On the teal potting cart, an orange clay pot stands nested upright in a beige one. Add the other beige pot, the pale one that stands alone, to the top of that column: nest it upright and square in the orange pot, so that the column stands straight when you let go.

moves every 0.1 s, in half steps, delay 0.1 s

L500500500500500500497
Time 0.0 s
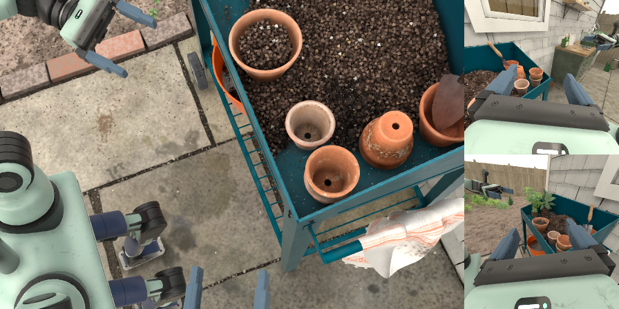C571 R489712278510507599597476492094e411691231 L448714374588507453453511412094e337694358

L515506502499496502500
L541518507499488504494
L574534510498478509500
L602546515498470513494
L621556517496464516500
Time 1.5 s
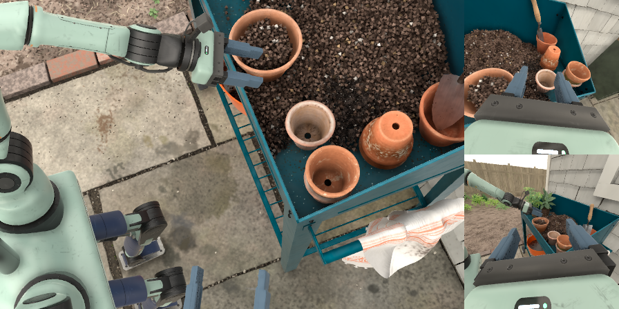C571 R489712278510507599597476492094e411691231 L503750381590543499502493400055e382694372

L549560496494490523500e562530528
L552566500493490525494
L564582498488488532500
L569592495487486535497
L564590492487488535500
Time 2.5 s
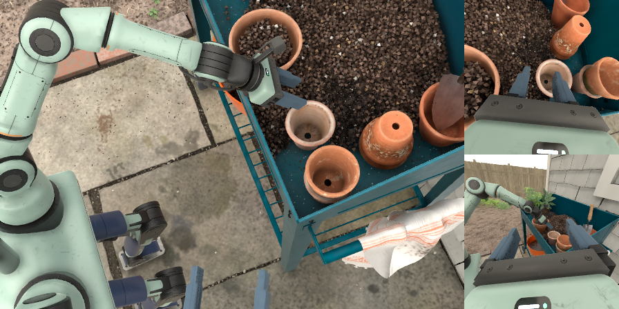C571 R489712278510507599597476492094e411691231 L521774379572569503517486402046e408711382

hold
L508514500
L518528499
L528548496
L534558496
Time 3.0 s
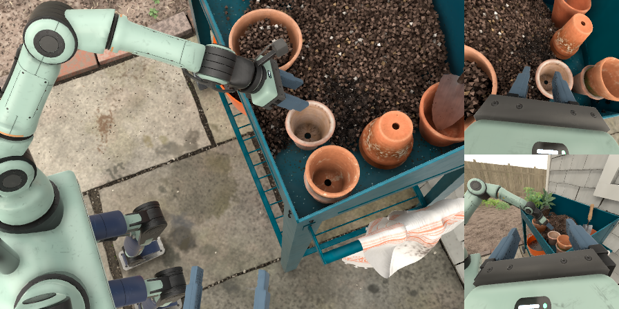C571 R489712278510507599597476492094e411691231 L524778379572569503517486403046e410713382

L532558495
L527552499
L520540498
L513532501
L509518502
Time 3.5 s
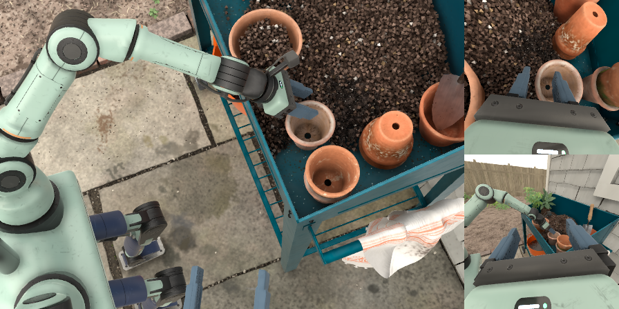C571 R489712278510507599597476492094e411691231 L529787378572569503517486402046e417718381

hold
hold
L500500500500500500460
L500500500500500500460
L500500500500500500467
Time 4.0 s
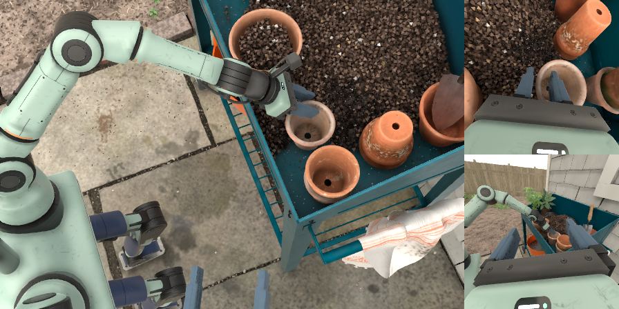C571 R489712278510507599597476492094e411691231 L529789378572569503517486402017e418719381

hold
hold
hold
hold
hold
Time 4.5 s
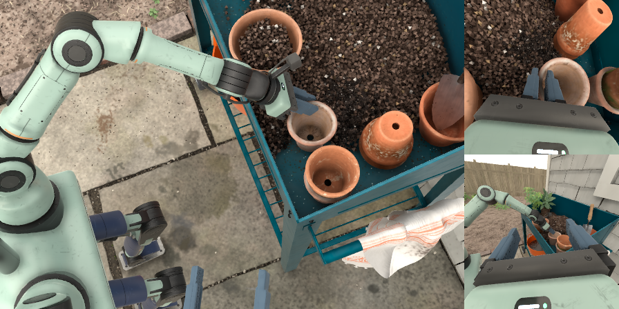C571 R489712278510507599597476492094e411691231 L529789378572569503517487402017e418719381

L499496498
hold
hold
hold
hold
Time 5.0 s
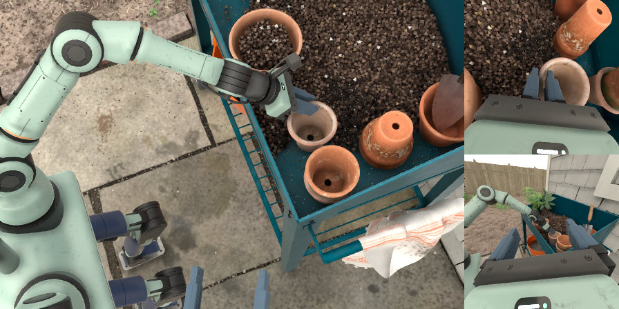C571 R489712278510507599597476492094e411691231 L529789378572569503517486402017e418719381

L498496501
hold
hold
hold
hold
L500486500
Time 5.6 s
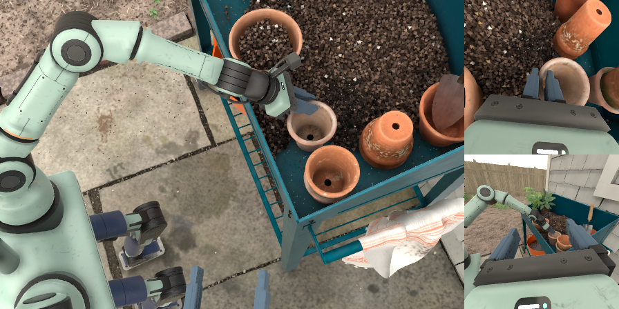C571 R489712278510507599597476492094e411691231 L529788378572569503517486402017e418719381

L499470498
L499446498
L499428498
L501410496
L502398493
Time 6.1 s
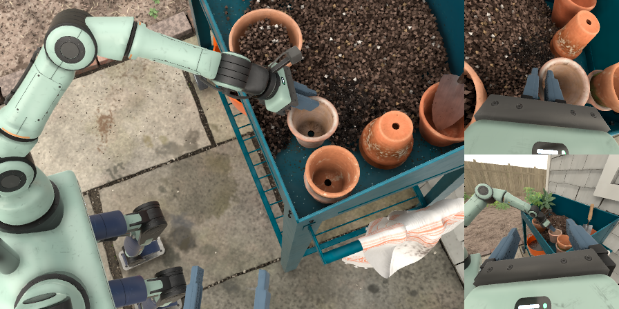C571 R489712278510507599597476492094e411691231 L529778378572569503517487402017e415717382

L502388491
L501386489
L502384491
L503388489
L504400491
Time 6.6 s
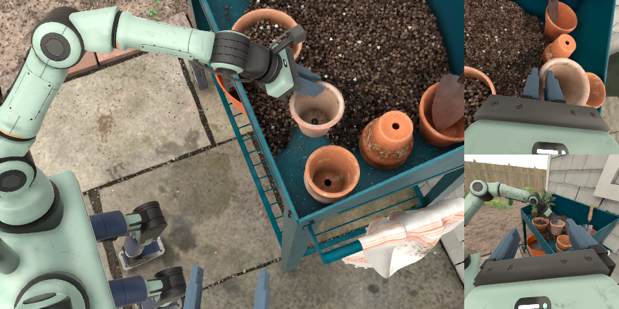C571 R489712278510507599597476492094e411691231 L530754376572569503517487402017e413713380

L502416491
L501446496
hold
hold
L500496500
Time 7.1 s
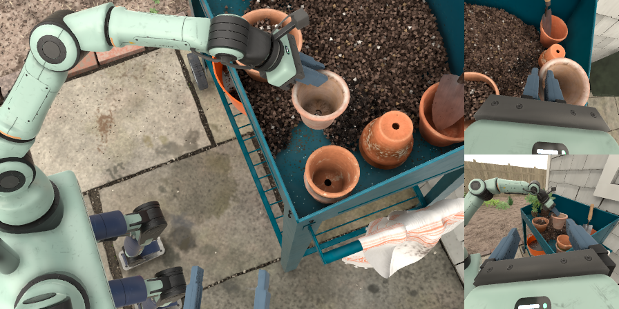C571 R489712278510507599597476492094e411691231 L530745375572569503517486402017e413712378

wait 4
L500500500
hold
hold
L505500480
L510498455
L517498422
L522498402
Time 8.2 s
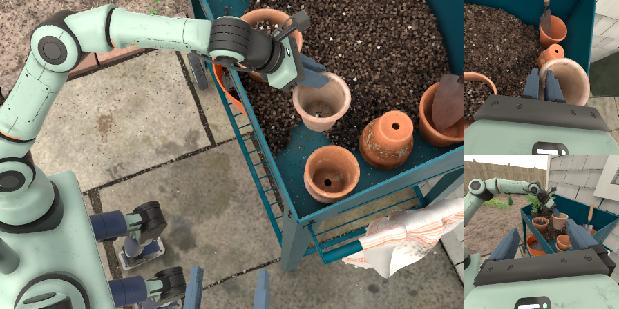C571 R489712278510507599597476492094e411691231 L531745370572569503517487402017e415712376

L525502391
L525506391
L522524404498500499500
L518544424
L511564451
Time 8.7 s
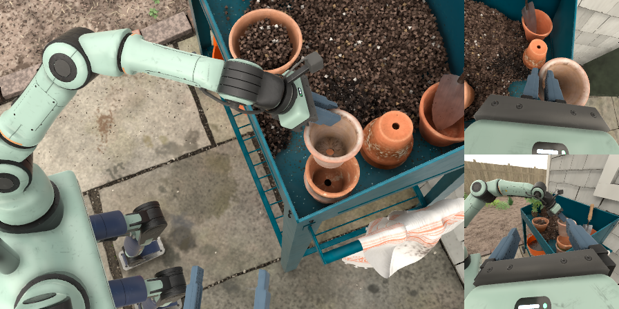C571 R489712278510507599597476492094e411691231 L536747351572569503517486403017e422713367

L505572474
L501576487
L499572496
L498560499
L498546501
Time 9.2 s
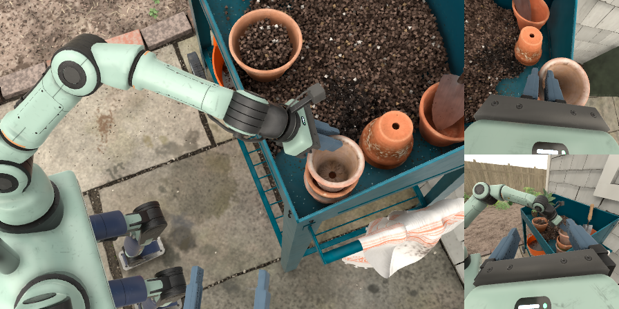C571 R489712278510507599597476492094e411691231 L537762347572569503517486403017e424715367

L498532501
L499524498e502500493
L499514498e502498493
Le500496494
hold
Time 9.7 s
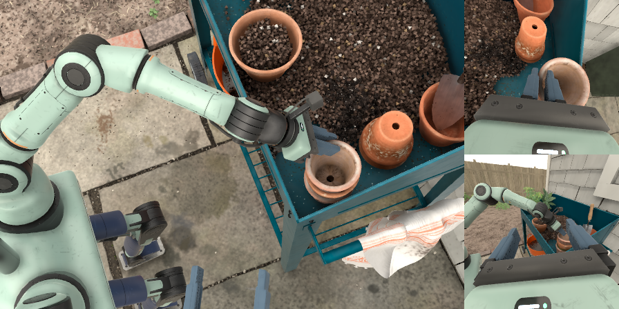C571 R489712278510507599597476492094e411691231 L537768347572569503517486402017e424715367

hold
hold
L501502498500500500525
hold
hold
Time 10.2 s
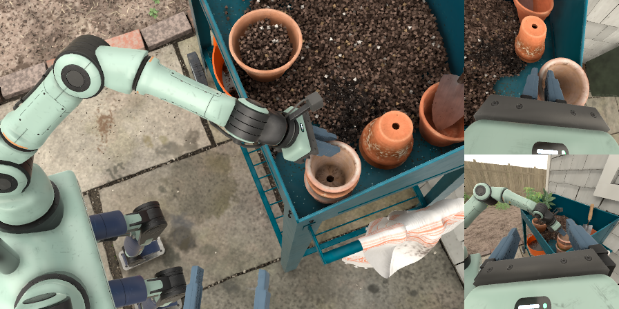C571 R489712278510507599597476492094e411691231 L537768347572569503517486402042e424715366

hold
L498498501
L494484500
L485464498500500500511
L467442495
L448426492500500500525
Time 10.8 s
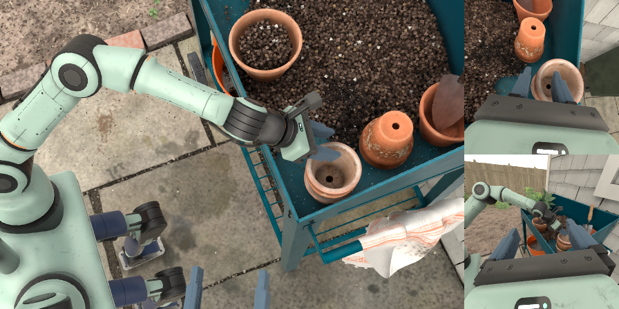C571 R489712278510507599597476492094e411691231 L534762346572569503517486403065e422713367

L426420488
L410422484500500500508
L413434485
L423446487
L450466492
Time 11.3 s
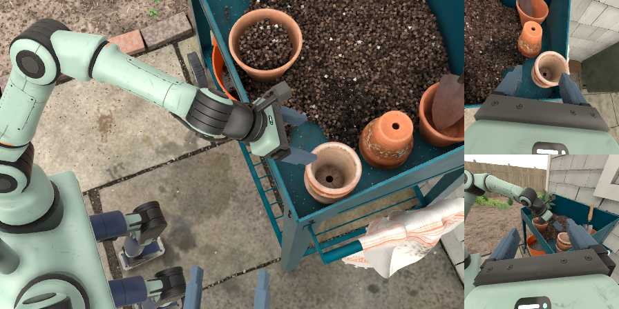C571 R489712278510507599597476492094e411691231 L518748343573568503517486402075e407702368

hold
hold
hold
hold
hold
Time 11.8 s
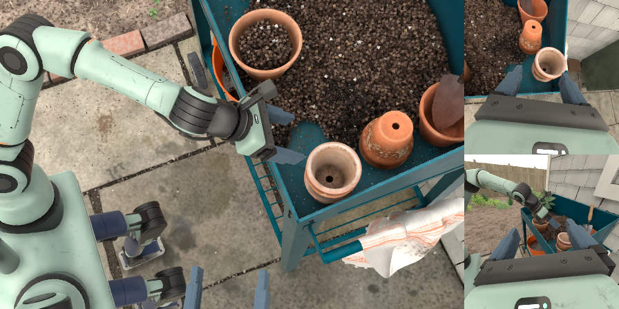C571 R489712278510507599597476492094e411691231 L516747343573569503517486403075e404700368

hold
L500500500
hold
hold
hold
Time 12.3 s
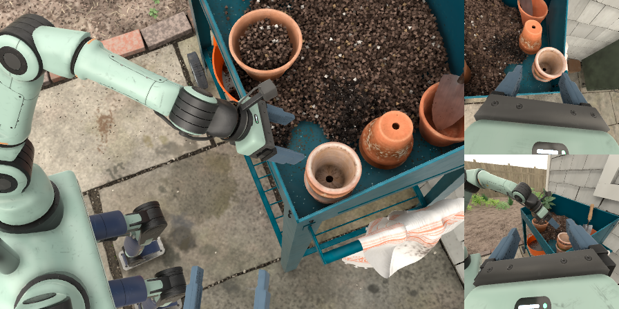C571 R489712278510507599597476492094e411691231 L516747343573569503517486403075e404700368

done
